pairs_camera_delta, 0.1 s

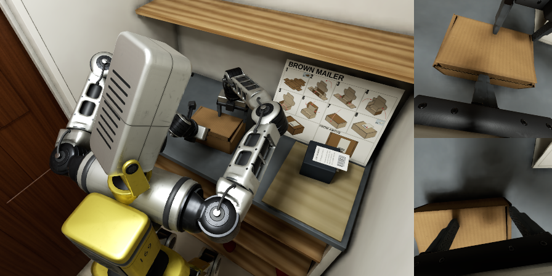R 106 -91 1099, 4 61 79, 93 26 -25, 99. L -16 -21 1039, 35 9 93, 87 32 -36, 0. Base. Camera 838, -5 -68 -73

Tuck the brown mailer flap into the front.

R: position x=-1 y=+12 z=+10 rotation rx=-1.5 ry=+1.2 rz=-2.0 grip=+1 | L: position x=-2 y=+1 z=-6 rotation rx=+0.0 ry=-0.1 rz=+0.0
